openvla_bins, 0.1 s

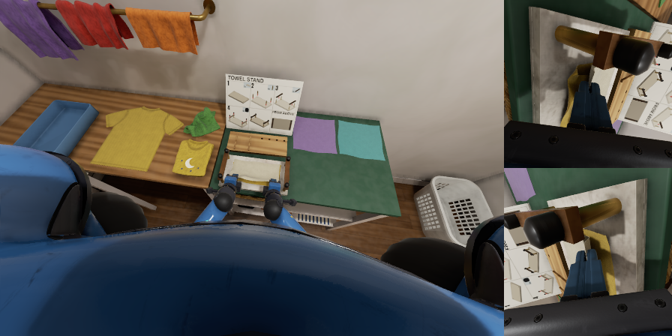R 105 69 826, 11 -39 91, -10 91 40, 2. L -84 44 838, 11 -38 92, 10 -92 -39, 2. Base. Head 8 64. Camera 824, 0 -44 -90

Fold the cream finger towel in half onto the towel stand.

128 129 128 129 128 128 10 128 129 128 129 128 128 8 128 128 128 128 128
